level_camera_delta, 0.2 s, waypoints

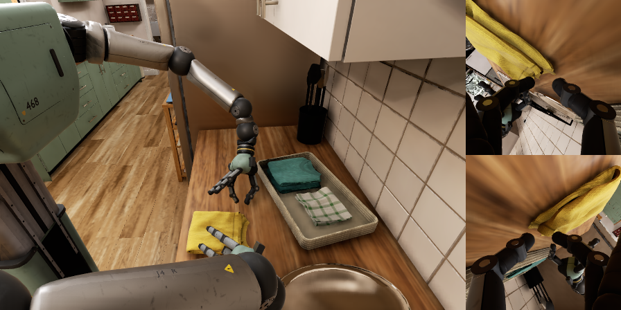R -3 557 384, -13 66 74, -86 -44 24, 21, tips 0 -20 145, 23 98 133, 0 18 146, -23 101 131. L 5 562 596, -12 67 -73, 85 45 27, 21, tips 0 20 145, 23 -101 130, 0 -18 146, -23 -103 129. Base. Camera 1524, -2 55 84, 100 4 0

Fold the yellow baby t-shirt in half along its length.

R500500500500499500501t500500500i500505495m500501500r500503497 L500500500500501500501t500500500i500498499m500499500r500500500 B500500500
